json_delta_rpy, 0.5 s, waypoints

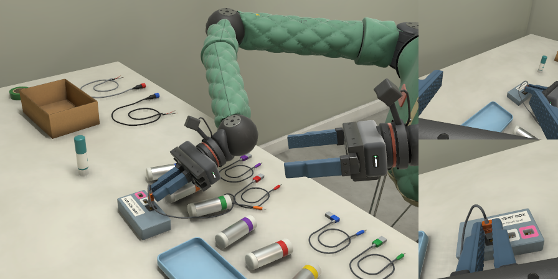R 750 337 62, 77 52 -36, 56 -83 0, 12. L 518 533 276, 97 -12 -22, -16 -97 -18, 110. Camera 633 1162 651, 2 -87 -49, -100 -3 2

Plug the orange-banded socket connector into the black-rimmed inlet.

{"right": {"position": {"x": 0.1, "y": -0.2, "z": -4.0}, "rotation": {"roll": 0.0, "pitch": 0.1, "yaw": 0.0}, "grip": 0.00}, "left": {"position": {"x": 0.2, "y": 0.1, "z": 0.3}}}
